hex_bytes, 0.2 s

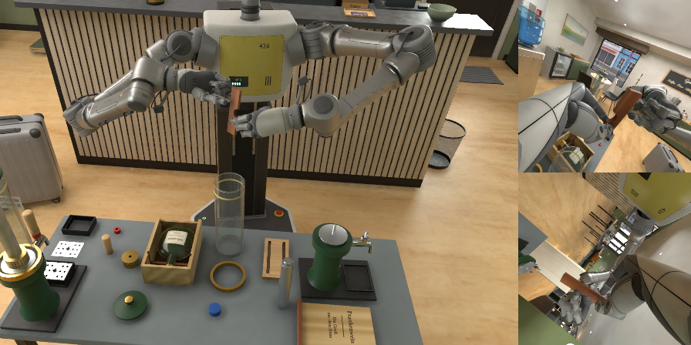R -62 530 981, 73 3 -68, 67 11 73, 5, tips 16 34 134, 17 64 136, 7 47 80, -11 44 71. L -37 575 953, -71 43 56, 66 13 74, 0, tips 17 -41 134, 18 -60 135, 7 -49 68, -11 -47 60. Base. Camera 1046, 2 62 79, 100 -4 0

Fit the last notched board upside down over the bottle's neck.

7F4808868800800800FF780582080080A7C3802800800800800800800800800800800800800FFF800800800800800800800800800800800800800800800
